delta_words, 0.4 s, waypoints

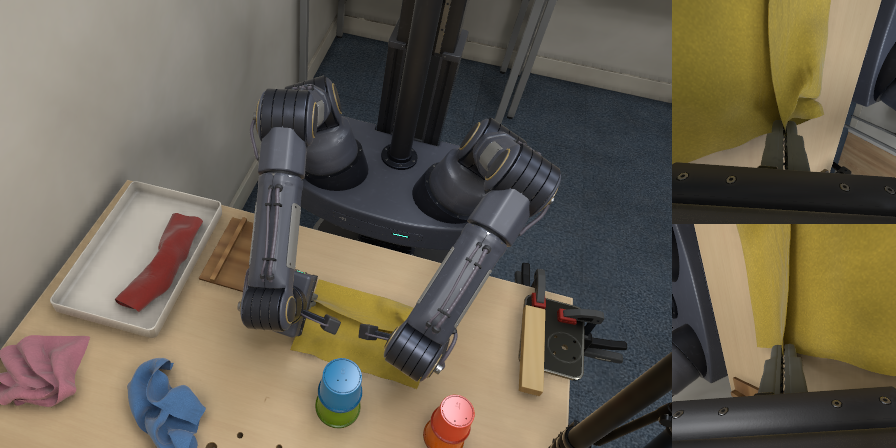R 6 963 620, 30 76 57, -24 64 -73, 2. L 225 963 553, 28 76 58, 24 -65 73, 2. Base. Camera 988, 4 76 64, 100 -6 0

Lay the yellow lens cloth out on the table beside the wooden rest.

R left 1 up 4 near 3 open 16 L left 1 up 4 near 3 open 16 B500500500
